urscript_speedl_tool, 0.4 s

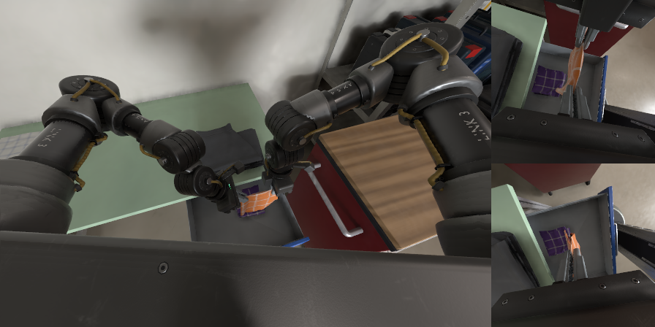R 96 545 235, 2 100 -5, 29 -5 -96, 4. L -7 540 204, 54 84 11, 29 -5 -96, 4. Base. Head 3 58. Camera 1513, 0 85 53, 100 0 0

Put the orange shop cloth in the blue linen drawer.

speedl(in_tool([0.004, 0.024, 0.009, -0.01, 0.00, 0.00]), a=5) # right
rq_move(243) # right
speedl(in_tool([-0.001, 0.024, 0.010, -0.01, 0.00, -0.01]), a=5) # left
rq_move(251) # left
set_base([0.000, 0.000, 0.002])
set_head([0.00, 0.00])
